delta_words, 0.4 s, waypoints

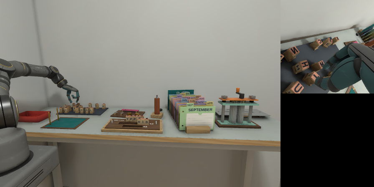R -435 219 958, 0 100 0, 97 0 22, 11, tips 12 22 104, 13 56 105, 5 37 62. Base. Camera 292, 0 18 98, 100 2 0

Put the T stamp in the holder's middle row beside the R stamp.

R down 33 away 1 open 3t500498500i500502500m500500500 B500500500
